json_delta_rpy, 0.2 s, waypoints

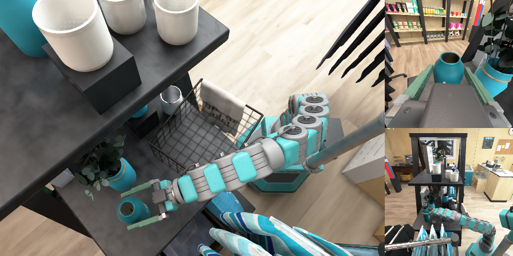R 707 410 163, 89 29 -35, 31 -95 0, 80. Camera 541 471 916, -1 -39 -92, -100 -1 2

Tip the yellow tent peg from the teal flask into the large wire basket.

{"arm": {"position": {"x": 9.7, "y": 3.4, "z": -10.3}, "rotation": {"roll": 0.1, "pitch": -0.2, "yaw": 0.3}}}
